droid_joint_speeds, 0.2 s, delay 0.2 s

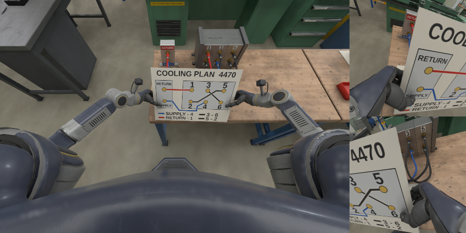R joints 87 57 -104 82 97 -48 17, 449 -284 963, -12 75 -65, 92 -17 -36, 31, tips 15 23 124, 21 68 125, 3 69 125, -12 70 122, -28 71 109. L joints 69 45 -107 95 58 -41 61, 454 83 962, -15 -75 -64, -92 -14 37, 30, tips 15 -24 124, 21 -69 125, 4 -69 125, -13 -70 122, -28 -71 109. Torso joints 743. Base. Head 0 66. Camera 92 -1 1581, 41 0 -91, 0 -100 0

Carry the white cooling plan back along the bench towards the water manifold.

[-0.02, 0.02, 0.06, -0.04, 0.04, -0.05, -0.03, 0.70, 0.000, 0.007, -0.004, 0.000, 0.000, 0.000, 0.000, 0.000, 0.000, 0.000, 0.000, 0.000, 0.000, 0.000, 0.000, 0.02, 0.03, 0.03, 0.02, 0.02, -0.03, 0.02, 0.69, 0.000, 0.000, 0.000, 0.000, 0.000, 0.000, 0.000, 0.000, 0.000, 0.000, 0.000, 0.000, 0.000, 0.000, 0.000, 0.000, 0.000, 0.000, 0.00, 0.00, 0.00]
